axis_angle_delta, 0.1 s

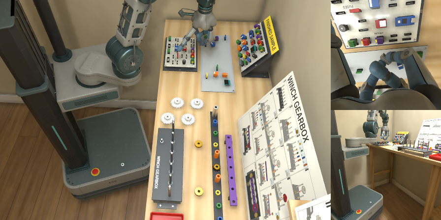R 559 13 874, 1 0 -100, 95 32 1, 84, tips 0 -126 136, 13 0 156, 0 -23 110, -13 0 156. Base. Camera 113 -912 1725, 17 57 -81, 96 -29 -1

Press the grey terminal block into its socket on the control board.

position: -3.1 -0.3 0.0; rotation: -0.02 0.02 1.00 9.2; thumb: 0.0 0.0 0.0; index: -1.5 0.0 -0.8; middle: 0.0 0.0 0.0; ring: 1.5 0.0 -0.8
base: 0.0 0.0 0.0
